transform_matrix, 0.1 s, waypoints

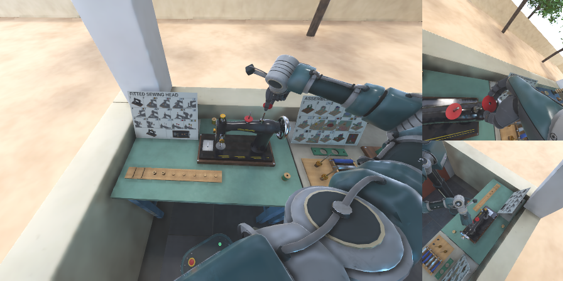R 455 -490 374, 0 0 -100, 51 -86 0, 33, tips 15 23 124, 24 71 126, 6 70 125, -10 42 59, -21 40 54. Base. Head -27 53. Camera 118 -40 793, 53 -27 -80, -46 -89 0
matrix: 0.863 0.505 0.000 0.455 0.505 -0.863 -0.003 -0.490 -0.002 0.003 -1.000 0.374; gripper: 0.033; thumb: 0.015 0.023 0.124; index: 0.024 0.071 0.126; middle: 0.006 0.070 0.125; ring: -0.010 0.042 0.059; little: -0.021 0.040 0.054
base: 0.000 0.000 0.000
head: -0.475 0.926

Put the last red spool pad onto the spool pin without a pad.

matrix: 0.861 0.509 -0.005 0.455 0.509 -0.861 0.000 -0.490 -0.005 -0.003 -1.000 0.344; gripper: 0.018; thumb: 0.015 0.027 0.123; index: 0.023 0.067 0.125; middle: 0.006 0.069 0.125; ring: -0.010 0.042 0.060; little: -0.021 0.040 0.055
head: -0.458 0.924
